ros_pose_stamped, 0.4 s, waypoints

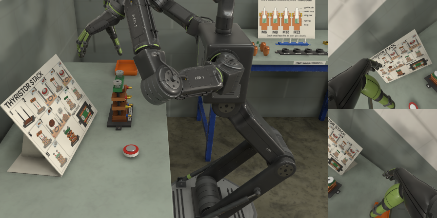R 433 -219 405, 0 0 -100, 100 0 0, 96, tips 15 -12 123, 21 106 124, 4 106 125, -13 107 122, -28 104 102. L 455 234 379, 0 0 -100, -100 0 0, 96, tips 15 12 123, 21 -106 124, 4 -106 125, -13 -107 122, -28 -104 102. Base. Camera 290 1220 755, -3 -86 -51, -100 3 2
right_pose: {position: {x: 0.4332, y: -0.2193, z: 0.4051}, orientation: {x: -0.707, y: -0.707, z: 0.001, w: 0.001}}
right_gripper: {position: 0.0960}
right_thumb: {thumb_x: 0.0149, thumb_y: -0.0120, thumb_z: 0.1231}
right_index: {index_x: 0.0211, index_y: 0.1056, index_z: 0.1242}
right_middle: {middle_x: 0.0039, middle_y: 0.1063, middle_z: 0.1253}
right_ring: {ring_x: -0.0126, ring_y: 0.1067, ring_z: 0.1216}
right_little: {little_x: -0.0282, little_y: 0.1043, little_z: 0.1022}
left_pose: {position: {x: 0.4548, y: 0.2342, z: 0.3791}, orientation: {x: 0.707, y: -0.707, z: -0.001, w: 0.002}}
left_gripper: {position: 0.0960}
left_thumb: {thumb_x: 0.0150, thumb_y: 0.0120, thumb_z: 0.1231}
left_index: {index_x: 0.0211, index_y: -0.1056, index_z: 0.1242}
left_middle: {middle_x: 0.0040, middle_y: -0.1062, middle_z: 0.1253}
left_ring: {ring_x: -0.0126, ring_y: -0.1069, ring_z: 0.1215}
left_little: {little_x: -0.0282, little_y: -0.1044, little_z: 0.1022}
base: {forward: 0.0000, left: 0.0000, turn_left: 0.000}

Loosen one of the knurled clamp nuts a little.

right_pose: {position: {x: 0.4333, y: -0.2133, z: 0.3991}, orientation: {x: -0.707, y: -0.707, z: 0.000, w: 0.000}}
right_thumb: {thumb_x: 0.0149, thumb_y: -0.0070, thumb_z: 0.1241}
right_index: {index_x: 0.0211, index_y: 0.1006, index_z: 0.1252}
right_middle: {middle_x: 0.0039, middle_y: 0.1003, middle_z: 0.1253}
right_ring: {ring_x: -0.0126, ring_y: 0.1007, ring_z: 0.1216}
right_little: {little_x: -0.0282, little_y: 0.1003, little_z: 0.1042}
left_pose: {position: {x: 0.4529, y: 0.2382, z: 0.3711}, orientation: {x: 0.698, y: -0.716, z: -0.001, w: 0.001}}
left_thumb: {thumb_x: 0.0150, thumb_y: 0.0070, thumb_z: 0.1241}
left_index: {index_x: 0.0211, index_y: -0.1006, index_z: 0.1252}
left_middle: {middle_x: 0.0040, middle_y: -0.1002, middle_z: 0.1253}
left_ring: {ring_x: -0.0126, ring_y: -0.1009, ring_z: 0.1215}
left_little: {little_x: -0.0282, little_y: -0.1003, little_z: 0.1042}
base: {forward: 0.0004, left: -0.0002, turn_left: 0.000}
